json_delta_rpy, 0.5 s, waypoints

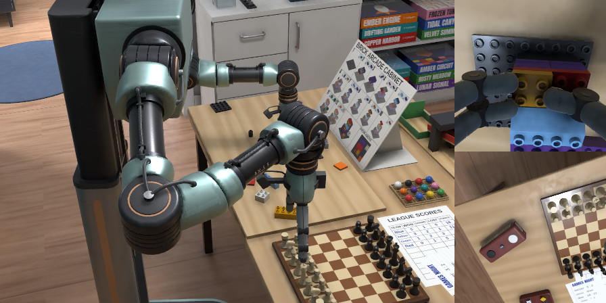R 350 -359 325, 0 0 -100, 0 100 0, 126, tips 0 -75 146, 12 74 147, -12 74 147. L 400 387 70, 3 1 -100, -34 94 -1, 19, tips 0 19 130, 12 -17 130, -12 -17 130. Base. Camera 233 -1289 1107, -2 84 -54, 100 0 -3

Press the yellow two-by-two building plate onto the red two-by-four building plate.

{"right": {"position": {"x": 0.1, "y": 0.2, "z": -0.1}}, "left": {"position": {"x": -0.5, "y": 0.2, "z": 4.7}, "grip": 0.21, "thumb": {"thumb_x": 0.0, "thumb_y": 4.2, "thumb_z": 0.2}, "index": {"index_x": 0.0, "index_y": -3.9, "index_z": 0.1}, "middle": {"middle_x": 0.0, "middle_y": -4.0, "middle_z": 0.1}}, "base": {"forward": 0.1, "left": 0.0, "turn_left": 0.0}}
